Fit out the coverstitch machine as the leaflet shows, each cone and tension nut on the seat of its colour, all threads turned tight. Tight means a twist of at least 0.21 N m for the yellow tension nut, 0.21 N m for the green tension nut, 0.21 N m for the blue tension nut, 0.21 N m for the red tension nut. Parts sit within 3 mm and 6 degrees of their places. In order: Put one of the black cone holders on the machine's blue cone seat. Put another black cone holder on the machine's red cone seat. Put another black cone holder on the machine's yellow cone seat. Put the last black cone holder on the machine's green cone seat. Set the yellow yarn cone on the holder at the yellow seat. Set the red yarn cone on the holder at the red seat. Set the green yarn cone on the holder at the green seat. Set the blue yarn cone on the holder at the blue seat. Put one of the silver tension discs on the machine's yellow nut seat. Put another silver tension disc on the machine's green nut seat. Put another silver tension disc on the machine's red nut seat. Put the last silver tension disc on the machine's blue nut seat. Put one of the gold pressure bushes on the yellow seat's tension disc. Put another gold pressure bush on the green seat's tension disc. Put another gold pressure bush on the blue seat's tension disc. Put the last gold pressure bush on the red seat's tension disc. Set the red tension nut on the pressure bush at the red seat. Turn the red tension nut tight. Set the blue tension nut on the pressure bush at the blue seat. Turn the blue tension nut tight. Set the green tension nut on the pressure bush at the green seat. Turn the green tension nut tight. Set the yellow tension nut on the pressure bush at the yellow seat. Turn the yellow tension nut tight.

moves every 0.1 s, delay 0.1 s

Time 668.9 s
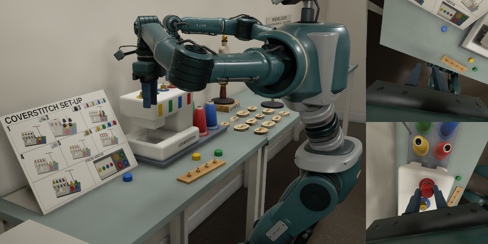C517 R491584657501600500594499466031e564534676 L476577541500600500538500592030e503538472

R500500500500557501500
R500500500500557501500
R500500500500558501500
R500500500500557501500
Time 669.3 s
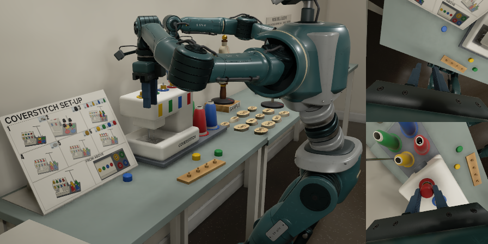C517 R491584657500600500538500407031e564533676 L476577541500600500538500592030e503538472

R500500500500556501500
R500500500500556500500
R500500500500557500500e502493499
R500500500500558501500
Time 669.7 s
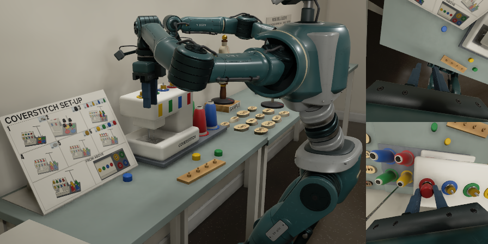C517 R491584657500600500468500405031e564533676 L476577541500600500538500592030e504538472

R500500500499557501500
R500500500499557501500
R500500500499557501500
R500500500499557501500
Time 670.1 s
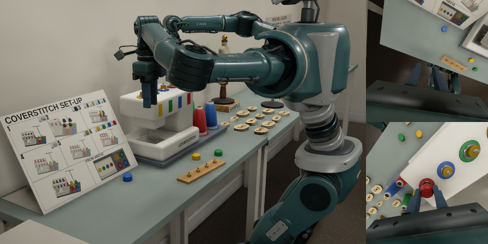C517 R491584657500600500405501469031e564530675 L476577541500600500538500592030e504538472

R500500500499557501500
R500500499499558501500
R500500500499558501500
R500500500500556501500
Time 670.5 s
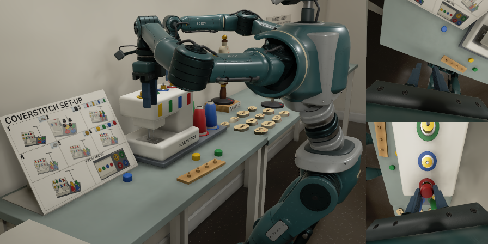C517 R491584657501600500413501549031e564529675 L476577541500600500538500592030e503538472

R500500500500553501500
R500500500500535501500
hold
hold
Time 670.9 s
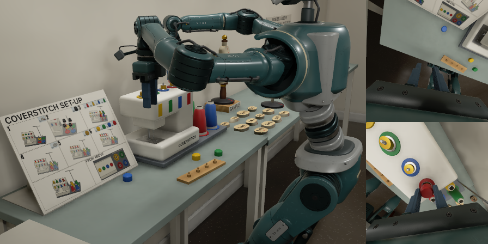C517 R491584657500600500448500586031e565528675 L476577541500600500538500592030e503538472

hold
R500499500500500500510
R500499500500500500509
hold
hold
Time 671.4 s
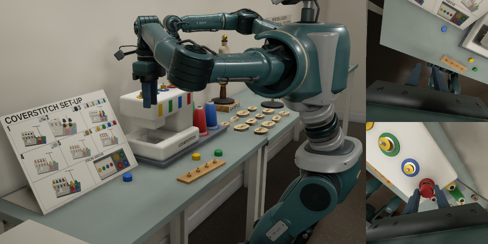C517 R491583657501600500449501586040e565528675 L476577541500600500538500592030e503538472

R499501500500488501500
R500501500500466500500
R500500500501449500500
R500500500501444500500
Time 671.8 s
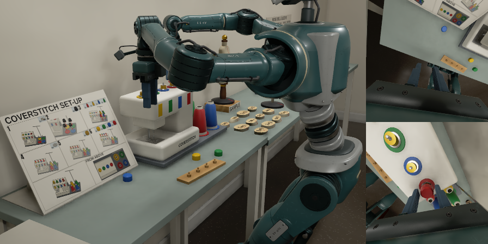C517 R491584657500600499424501565040e565529675 L476577541500600500538500592030e503538472

R500500500501443500500
R500500500500442500500
R500500500500443500500
R500500500501443500500
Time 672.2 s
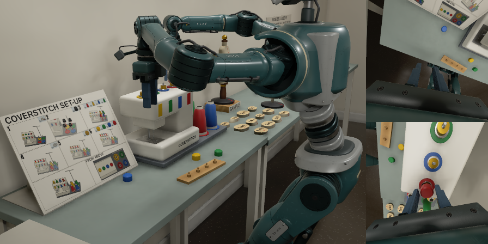C517 R491584657500600499401500489040e565531675 L476577541500600500538500592030e503538472

R500500500501443500500
R500500500501443500500
R500500500500443499500
R500500500500442499500e500499499
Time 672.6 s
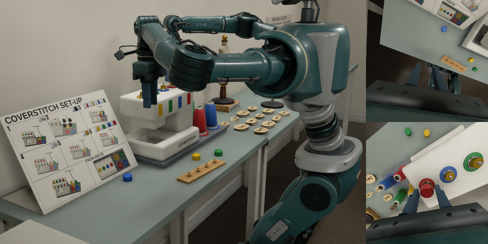C517 R491584657500600500433500426040e564532676 L476577541500600500538500592030e504538472

R500500500500443500500
R500500500500444501500
R500500500500443500500
R500500500501443500500
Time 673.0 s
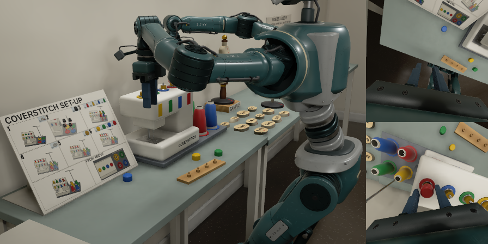C517 R491584657500600499520499402040e564533676 L476577541500600500538500592030e503538472

R500500500501443500500
R500500500501443500500
R500500500500443500500
R500500500500444500500
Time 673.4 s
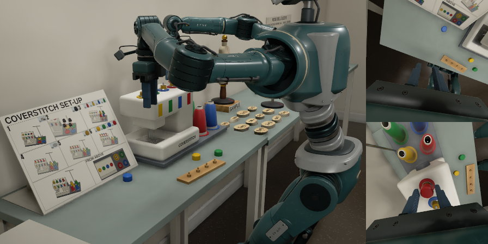C517 R491583657500600500586500449040e564534676 L476577541500600500538500592030e503538472

R500500500501443499500
R500500500501443500500
R500500500500443500500
R500500500500443500500
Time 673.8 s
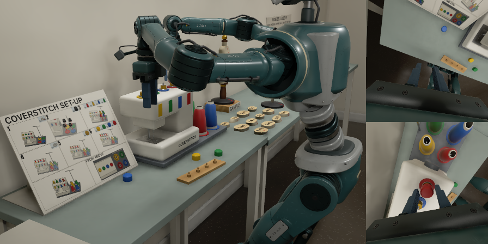C517 R491584657500600500596500528040e564535676 L476577541500600500538500592030e503538472

R500500500501443499500
R500500500501443500500
R500500500500443500500
R500501500500442500500
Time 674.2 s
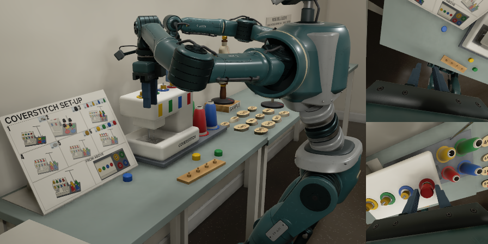C517 R491583657500600500545500589040e564536676 L476577541500600500538500592030e503538472

R500501500501455499500
R500500500501477500500
hold
hold
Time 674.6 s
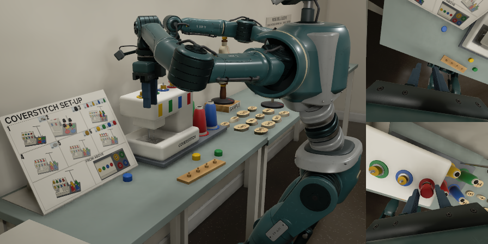C517 R491584657500600500494500600040e564537676 L476577541500600500538500592030e503538472

R500500500500500500460
hold
hold
hold
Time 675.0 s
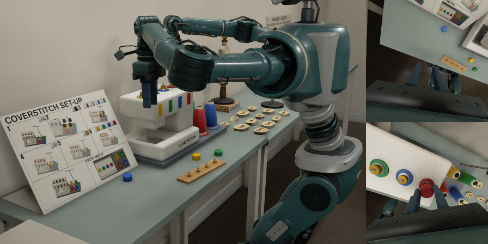C517 R491584657500600500494500600031e564537676 L476577541500600500538500592030e503538472

R500500500500513500500
R500500500499535500500
R500500500499551500500
R500500500499556500500
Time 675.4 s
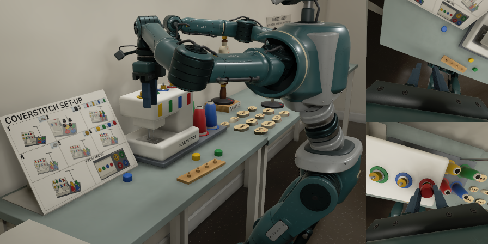C517 R491584657500600500526500596031e564536676 L476577541500600500538500592030e503538472

R500500500499557500500e502494500
R500500500499557501500
R500500500499557501500
R500500500499557501500
